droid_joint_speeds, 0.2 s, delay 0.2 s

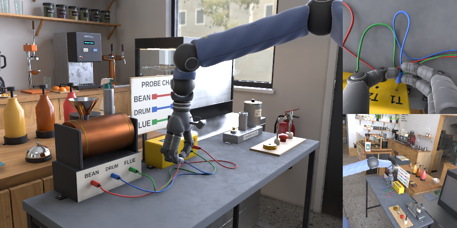R joints 118 23 -124 91 -66 23 51, 858 -120 38, 4 1 -100, -27 96 0, 4, tips 0 -14 157, 15 12 160, -15 14 160. Torso joints 566. Base. Camera 87 552 397, 76 -63 -19, -64 -77 1

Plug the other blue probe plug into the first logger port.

[0.00, 0.00, 0.00, 0.00, 0.00, 0.00, 0.00, 1.00, 0.000, 0.000, 0.000, 0.000, 0.000, 0.000, 0.000, 0.000, 0.000, 0.000, 0.000, 0.000, 0.00]
